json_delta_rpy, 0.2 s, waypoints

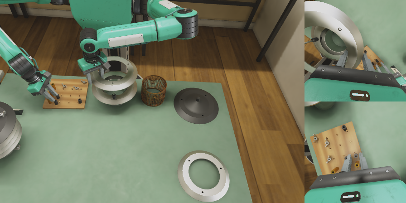R 574 -144 68, -1 39 -92, 100 1 0, 25. L 536 66 189, 0 -1 -100, 67 -74 1, 47. Camera 1215 336 945, -62 -1 -79, -11 99 8

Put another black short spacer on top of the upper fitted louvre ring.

{"right": {"position": {"x": -0.3, "y": -0.1, "z": 0.2}}, "left": {"position": {"x": -1.1, "y": -0.6, "z": -5.8}, "rotation": {"roll": 0.3, "pitch": 0.2, "yaw": -0.1}, "grip": 0.33}}
